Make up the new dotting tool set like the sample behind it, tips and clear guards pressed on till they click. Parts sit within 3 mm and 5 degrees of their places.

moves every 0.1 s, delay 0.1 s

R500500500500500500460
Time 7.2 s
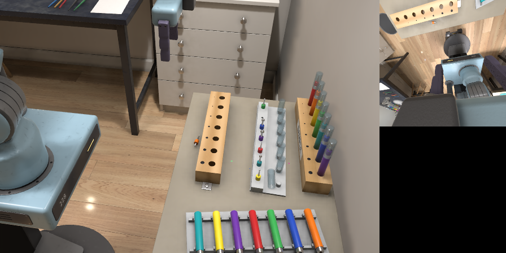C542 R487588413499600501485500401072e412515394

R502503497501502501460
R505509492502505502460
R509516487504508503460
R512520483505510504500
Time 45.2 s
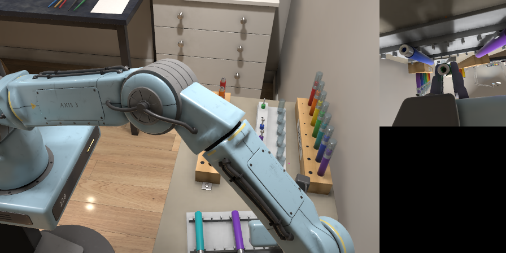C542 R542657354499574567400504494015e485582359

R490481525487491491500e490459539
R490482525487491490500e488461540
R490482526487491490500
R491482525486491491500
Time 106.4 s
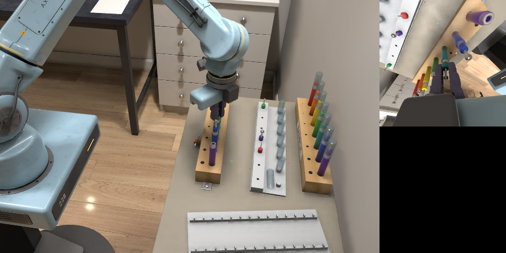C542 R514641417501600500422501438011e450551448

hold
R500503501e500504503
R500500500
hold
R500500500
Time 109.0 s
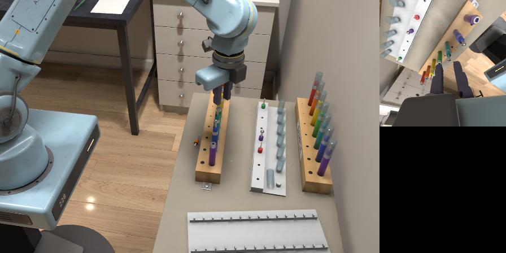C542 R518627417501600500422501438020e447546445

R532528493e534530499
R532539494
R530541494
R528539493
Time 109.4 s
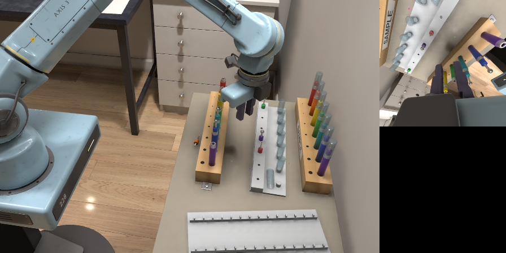C542 R532639414500600500422500437020e460557443

R526537494501500500500
R520529496
R514519497
R506508499
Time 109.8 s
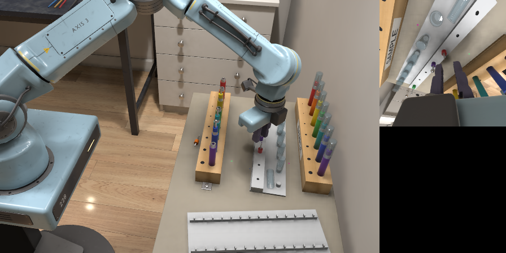C542 R542653412500600500422500437020e472570439

R502503500
hold
R500500500
R500501500
R500507500
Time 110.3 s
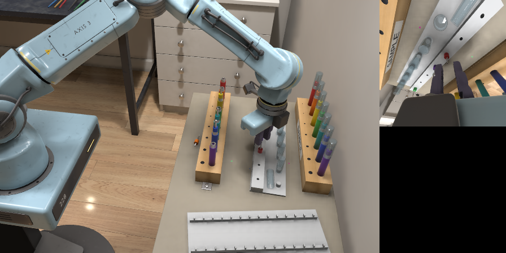C542 R543655411500600500422500437020e474572439

R500513500
R500516500
R499516500e504511504
R499514500
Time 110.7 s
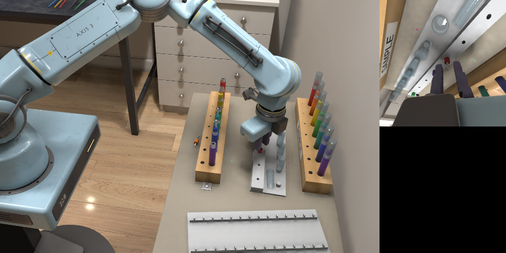C542 R544660412500600500422500437020e475575439

R499510500
R499505498
R499502498
hold
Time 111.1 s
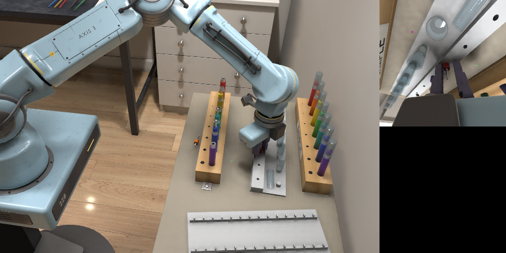C542 R543664411500600500422500437020e476578440

hold
R500500500500500500480
hold
hold
hold
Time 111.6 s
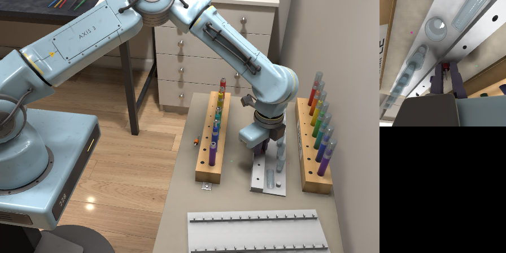C542 R543664411500600500422500437011e476577440

hold
hold
R500490500
R500479500
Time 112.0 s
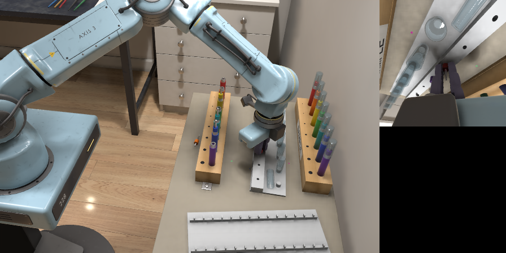C542 R543664411500600500422500437011e476578440

R500467501
R499460503
R496457510
R492460520e480479510
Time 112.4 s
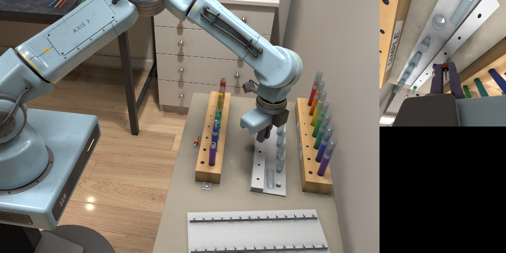C542 R543651411500600500422500437011e472570439

R486468532e476483518
R482475541e473486521
R480483544
R479489547
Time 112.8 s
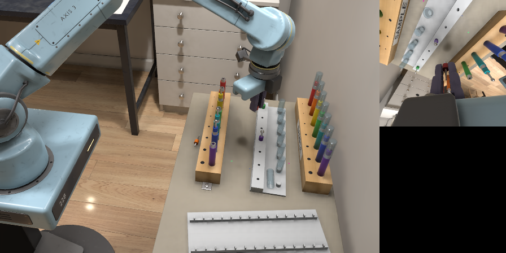C542 R536635427500600501422501437011e459561448

R479495548
R479501547
R479507546
R480510544e479508524
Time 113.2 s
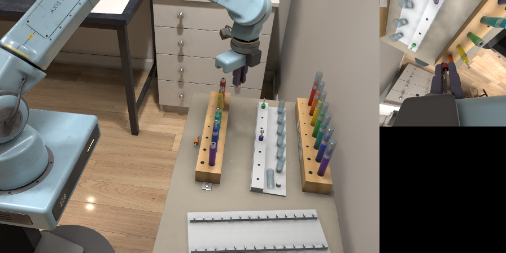C542 R528633445500600501422501437011e451559455

R485508534
R490506522
R496503510
R499501504
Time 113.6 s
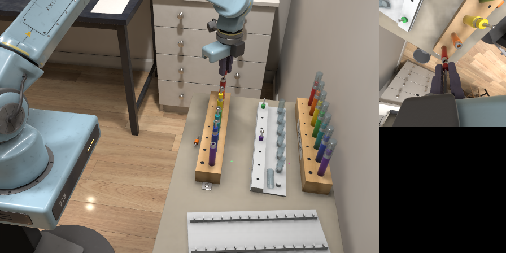C542 R521637460500600500422500437011e444562463

hold
hold
R500501499
R501503499
R501505500
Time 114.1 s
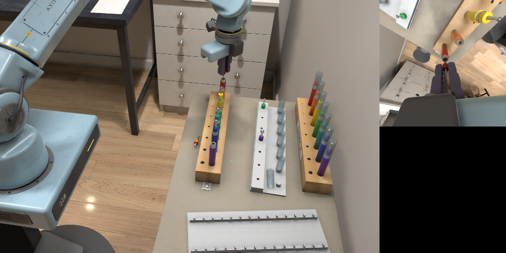C542 R521637461500600501422500437011e444562463

R500507500
R500508500
R500509500
R500510500
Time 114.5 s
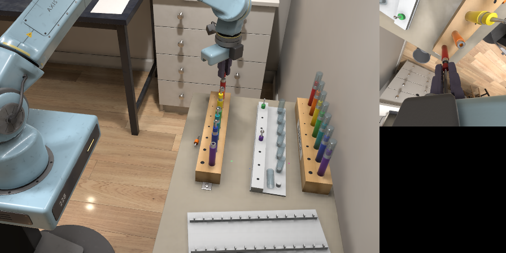C542 R521640461500600501422501437011e445564464

R499510500
R500509500
R500506500
R500503500
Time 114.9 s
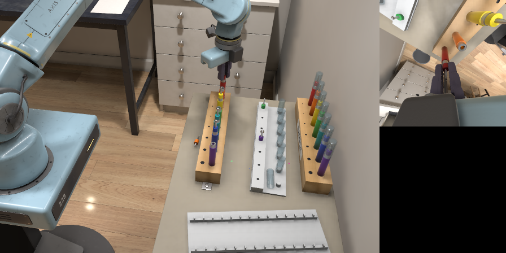C542 R521641461500600501422501437011e445564464

R500500500
hold
hold
R501500501500500500510
R501500502500500500509
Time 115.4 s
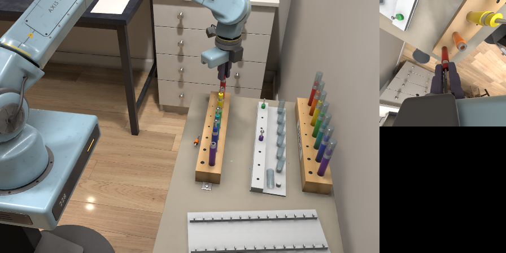C542 R522641461500600501422501437011e445564464

R501500501
hold
hold
hold
hold
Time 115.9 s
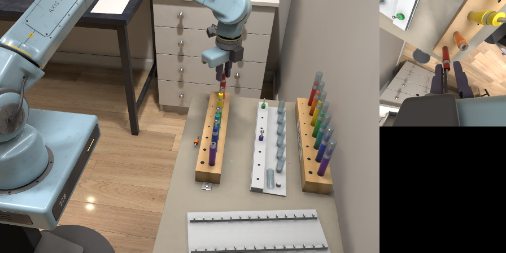C542 R522641461500600501422500437020e445564464

hold
R500491500
R500482500
R500475500
R503474500
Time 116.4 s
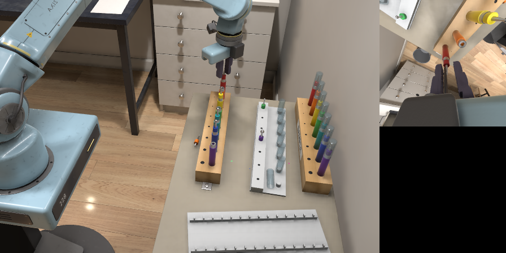C542 R522637461500600501422501437020e444562463

R518480498
R533491495e528514490
R541507494e536526490
R540519494
